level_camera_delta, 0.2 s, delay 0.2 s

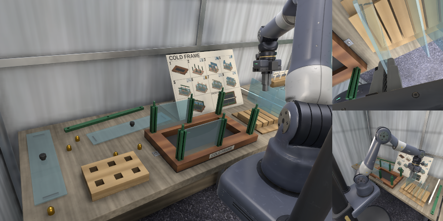R 454 334 906, 10 95 -28, 95 -1 33, 3. Base. Camera 504, 3 46 89, 100 -6 0

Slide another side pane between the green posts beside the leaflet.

R449475490500535500497 B500500500
